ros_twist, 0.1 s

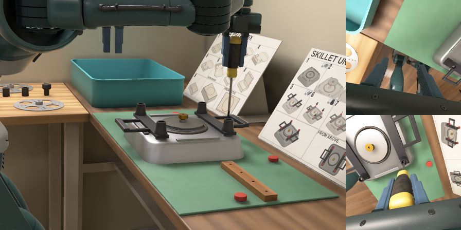R 540 -176 1046, 0 1 -100, 94 -34 0, 29. L 405 257 1018, -3 -11 -99, 14 -98 11, 57. Base. Camera -233 -1226 1241, 49 84 -25, 87 -49 6

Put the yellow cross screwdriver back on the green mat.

right_twist: {linear: {x: -0.056, y: 0.058, z: 0.044}, angular: {x: 0.17, y: -0.09, z: 1.10}}
right_gripper: {position: 0.000}
left_twist: {linear: {x: 0.011, y: -0.138, z: 0.029}, angular: {x: -0.53, y: 0.42, z: 0.81}}
left_gripper: {position: 0.031}
cmd_vel: {linear: {x: 0.000, y: 0.000}, angular: {z: 0.00}}
